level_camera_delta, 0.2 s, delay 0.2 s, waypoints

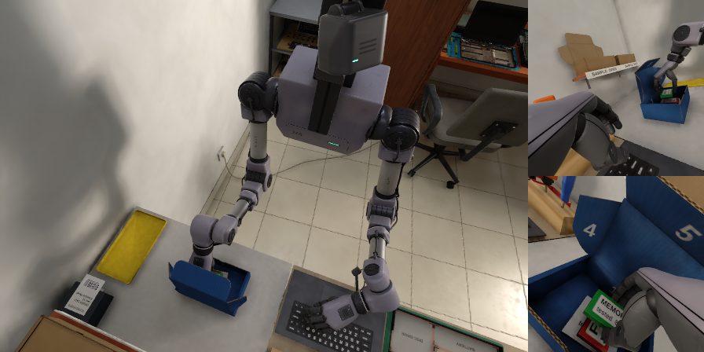R -178 1023 241, 0 100 1, -19 1 -98, 41, tips 15 18 124, 23 74 125, 5 74 125, -13 74 122, -33 70 109. L 167 977 135, -54 84 10, 75 43 51, 29, tips 15 -25 125, 22 -69 126, 5 -69 126, -13 -69 122, -33 -70 109. Base. Camera 1921, 1 84 54, 100 -1 0

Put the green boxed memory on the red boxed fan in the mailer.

R499523499500500500486t501512498i499494499m500497500r500499500l500500500 L500500500500500500499t500499500i500501499m500500500r500500500l500500500 B500500500
